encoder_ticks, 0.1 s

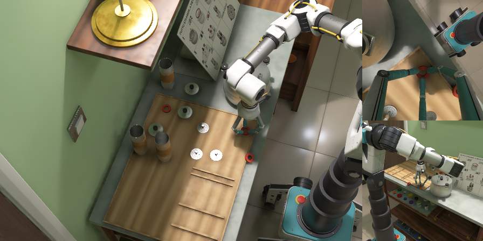R joints 52 42 -74 111 -119 90 136, 384 -100 24, 0 1 -100, -34 94 1, 23, tips 0 -17 199, 16 10 199, -15 9 199. Torso joints 443. Base. Camera 292 788 1747, 17 -44 -88, -96 -29 -4
2645,2527,1205,3316,691,3070,3590,23,0,-17,199,16,10,199,-15,9,199,443,0,0,2048

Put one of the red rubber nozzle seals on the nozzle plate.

2649,2529,1208,3322,694,3077,3594,8,0,-5,195,-1,0,193,0,0,193,443,0,0,2048
